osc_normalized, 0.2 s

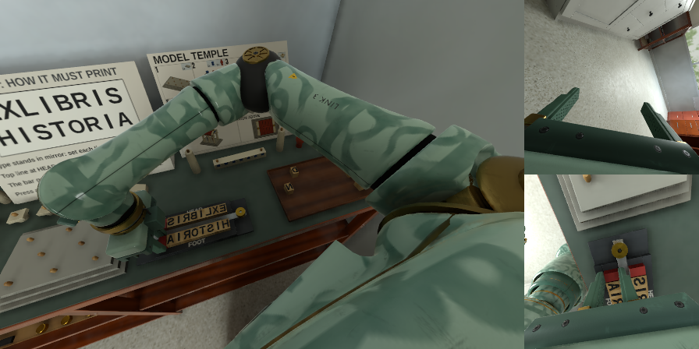R 430 54 834, -1 -1 -100, 93 -36 0, 25. L -98 413 401, -86 11 -49, -28 70 65, 110. Base. Head -38 51. Camera 186 -46 1233, 49 -39 -78, -62 -79 0

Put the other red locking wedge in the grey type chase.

[0.003, 0.003, 0.004, 0.000, 0.000, 0.000, 0.37, 0.000, 0.000, 0.000, 0.000, 0.000, 0.000, -1.00, 0.000, 0.000, 0.000, 0.000, 0.000]
